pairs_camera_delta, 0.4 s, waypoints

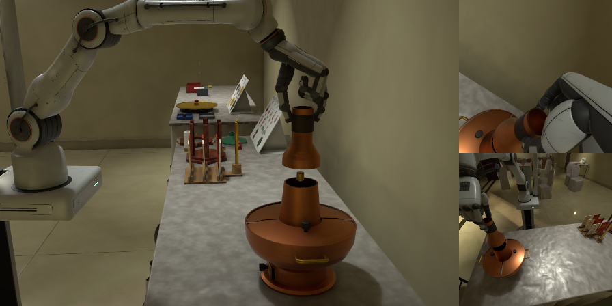R 189 -98 1177, 3 96 28, 100 -3 3, 31, tips 19 30 176, 20 100 178, 9 64 88, -14 61 80, -31 59 72. Base. Camera 688, -1 -96 -27

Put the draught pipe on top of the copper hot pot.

position x=+2 y=+3 z=-3 rotation rx=-0.3 ry=+0.0 rz=-0.3 grip=-15 thumb thumb_x=+3 thumb_y=+28 thumb_z=-7 index index_x=+4 index_y=-29 index_z=-8 middle middle_x=+0 middle_y=+0 middle_z=+0 ring ring_x=+0 ring_y=+0 ring_z=-1 little little_x=+1 little_y=+0 little_z=+0 | base forward=+0 left=+0 turn_left=+0.0
